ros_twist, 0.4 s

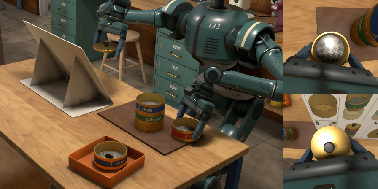R 463 -191 193, 40 10 -91, 26 -97 1, 102. L 443 246 36, 40 -10 -91, -24 -97 0, 103. Base. Camera 1450 1095 762, -62 -67 -42, -75 66 5

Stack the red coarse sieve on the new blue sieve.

right_twist: {linear: {x: 0.000, y: 0.000, z: 0.000}, angular: {x: 0.00, y: 0.00, z: 0.00}}
right_gripper: {position: 0.092}
left_twist: {linear: {x: 0.000, y: 0.000, z: 0.037}, angular: {x: 0.00, y: 0.00, z: 0.00}}
left_gripper: {position: 0.093}
cmd_vel: {linear: {x: 0.000, y: 0.000}, angular: {z: 0.000}}
